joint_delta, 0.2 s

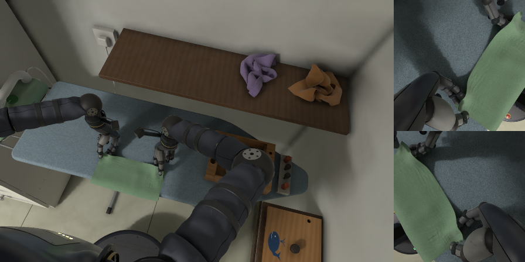R joints 73 29 -111 84 93 -59 32, 421 -109 911, -71 -10 -70, 62 38 -68, 18, tips 15 31 124, 24 63 125, 6 63 125, -10 40 66, -21 39 58. L joints 52 28 -77 82 70 -81 28, 430 102 912, -69 14 -71, -62 38 68, 18, tips 14 -30 124, 23 -63 125, 6 -64 125, -10 -40 66, -22 -40 58. Torso joints 868. Base. Camera 120 -253 1833, 47 5 -88, 22 -97 7

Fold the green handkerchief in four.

R500500500500500500500498t500501500i500500500m500500500r500500499l500500501 L500500500500500500500499t500500500i500501500m500502500r500500500l500500500 B500500500
